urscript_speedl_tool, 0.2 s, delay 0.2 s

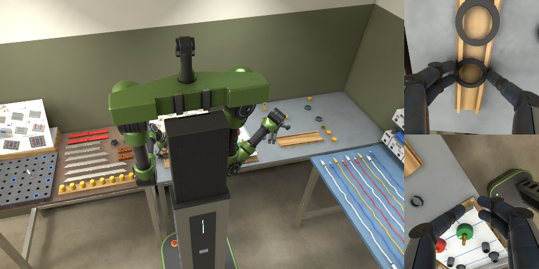R 380 1222 1268, 0 100 0, -26 0 -97, 18, tips 0 -18 145, 12 17 147, -12 17 146. L -251 1400 1322, 0 100 0, 96 0 28, 45, tips 0 31 145, 12 -31 147, -12 -31 146. Base. Camera 1423, -1 68 73, 100 2 0

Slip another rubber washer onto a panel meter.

speedl(in_tool([0.000, 0.000, 0.000, 0.00, 0.00, 0.00]), a=5) # right
rq_move(219) # right
set_thumb([0.000, 0.000, 0.000]) # right
set_index([0.000, 0.000, 0.000]) # right
set_middle([0.000, 0.000, 0.000]) # right
speedl(in_tool([0.001, 0.007, -0.067, 0.00, 0.00, 0.00]), a=5) # left
rq_move(200) # left
set_thumb([0.000, 0.008, 0.003]) # left
set_index([0.000, -0.008, 0.000]) # left
set_middle([0.000, -0.005, 0.002]) # left
set_base([0.000, 0.000, 0.00])
